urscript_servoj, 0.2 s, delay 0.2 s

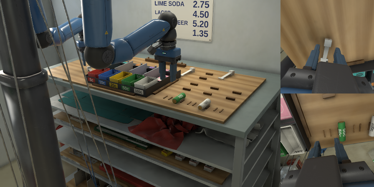R joints 12 -12 119 0 -107 -12, 351 -271 104, 0 0 -100, 0 -100 0, 38. L joints 12 1 98 0 -100 51, 435 293 63, 0 0 -100, 89 -45 0, 40. Torso joints 828. Base. Camera -600 -883 514, 72 58 -39, 61 -79 -5
servoj([0.2044, -0.2059, 2.0743, 0.0031, -1.8699, -0.2060]) # right
rq_move(151) # right
servoj([0.2151, 0.0203, 1.7169, 0.0013, -1.7399, 0.8904]) # left
rq_move(147) # left
set_torso([0.828])
set_base([0.000, 0.000, 0.0000])

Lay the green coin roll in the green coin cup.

servoj([0.3735, -0.1842, 1.9420, -0.0065, -1.7566, -0.3778]) # right
set_base([0.000, 0.000, 0.0003])
